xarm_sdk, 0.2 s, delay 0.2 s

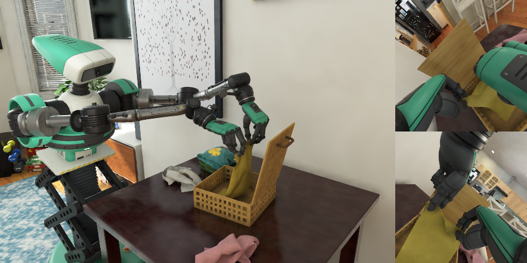R 715 208 946, 40 3 -92, 91 10 40, 0, tips 18 42 122, 23 59 125, 6 57 124, -10 43 56, -22 42 51. L 710 301 962, -15 2 -99, -98 11 16, 0, tips 16 -40 124, 24 -53 125, 6 -53 124, -10 -43 56, -22 -42 51. Camera 1264 -603 1352, -63 71 -32, 75 66 -3
right.set_servo_cartesian([714.5, 208.5, 945.7, 156.5, 0.8, 96.0])
right.set_gripper_position(4)
right.move_thumb(17.7, 42.4, 121.9)
right.move_index(23.3, 58.7, 125.0)
right.move_middle(5.9, 57.1, 124.4)
right.move_ring(-9.7, 42.5, 56.0)
right.move_little(-21.7, 41.5, 51.2)
left.set_servo_cartesian([710.1, 301.2, 961.5, 171.1, 0.0, -96.2])
left.set_gripper_position(0)
left.move_thumb(15.9, -39.5, 123.6)
left.move_index(24.3, -53.0, 125.4)
left.move_middle(6.0, -53.0, 124.0)
left.move_ring(-10.2, -42.6, 55.7)
left.move_little(-22.1, -42.1, 50.7)

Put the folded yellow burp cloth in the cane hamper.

right.set_servo_cartesian([739.6, 208.1, 921.6, 153.8, 0.7, 102.3])
right.move_thumb(17.1, 51.1, 118.7)
right.move_index(22.3, 52.6, 122.5)
right.move_middle(5.6, 51.7, 121.8)
right.move_ring(-10.0, 42.4, 56.0)
right.move_little(-21.2, 40.8, 51.5)
left.set_servo_cartesian([731.9, 301.6, 936.4, 173.9, 0.3, -96.2])
left.move_thumb(17.1, -54.3, 117.7)
left.move_index(22.2, -44.1, 122.2)
left.move_middle(6.0, -47.8, 121.0)
left.move_ring(-10.3, -42.8, 55.5)
left.move_little(-21.5, -41.3, 51.2)
